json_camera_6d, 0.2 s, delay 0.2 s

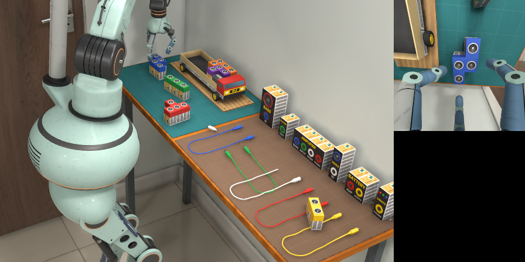R -149 -314 2258, -4 82 58, -100 2 -9, 90, tips 0 -35 146, 55 32 147, -51 30 147. Base. Camera 1104, 4 -83 -56
{"arm": {"position": [-0.149, -0.314, 2.258], "rotation": [0.082, 0.578, -0.812, -0.996, 0.016, -0.090], "gripper": 0.090, "thumb": [0.000, -0.035, 0.146], "index": [0.055, 0.032, 0.147], "middle": [-0.051, 0.030, 0.147]}, "base": [0.000, 0.000, 0.000]}

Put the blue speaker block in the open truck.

{"arm": {"position": [-0.149, -0.290, 2.273], "rotation": [0.074, 0.578, -0.812, -0.997, 0.011, -0.082], "gripper": 0.089, "thumb": [0.000, -0.035, 0.146], "index": [0.055, 0.032, 0.147], "middle": [-0.052, 0.029, 0.147]}, "base": [0.000, 0.000, 0.000]}
